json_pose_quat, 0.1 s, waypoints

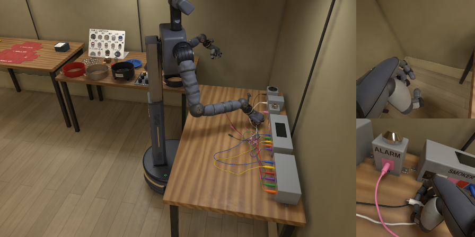R 558 -339 860, 17 29 -94, 86 -51 0, 0, tips 15 36 106, 19 56 109, 6 45 63, -10 43 56, -22 41 51. L 440 349 1025, 14 -31 -94, -91 -42 0, 12, tips 17 -27 107, 17 -66 108, 6 -44 74, -10 -40 66, -21 -39 60. Base. Camera -181 -1757 2032, 11 79 -60, 99 -14 -1
{"right": {"position": [0.558, -0.339, 0.860], "rotation": [0.085, -0.857, -0.486, -0.148], "gripper": 0.000, "thumb": [0.015, 0.036, 0.106], "index": [0.019, 0.056, 0.109], "middle": [0.006, 0.045, 0.063], "ring": [-0.010, 0.043, 0.056], "little": [-0.022, 0.041, 0.051]}, "left": {"position": [0.440, 0.349, 1.025], "rotation": [0.094, 0.831, -0.528, 0.145], "gripper": 0.012, "thumb": [0.017, -0.027, 0.107], "index": [0.017, -0.066, 0.108], "middle": [0.006, -0.044, 0.074], "ring": [-0.010, -0.040, 0.066], "little": [-0.021, -0.039, 0.060]}, "base": [0.000, 0.000, 0.000]}

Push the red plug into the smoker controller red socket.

{"right": {"position": [0.558, -0.322, 0.861], "rotation": [0.089, -0.851, -0.495, -0.150], "thumb": [0.021, 0.059, 0.090], "index": [0.024, 0.033, 0.091], "little": [-0.021, 0.041, 0.051]}, "left": {"position": [0.441, 0.350, 1.024], "rotation": [0.095, 0.833, -0.527, 0.142], "index": [0.017, -0.067, 0.107], "middle": [0.007, -0.044, 0.074]}}
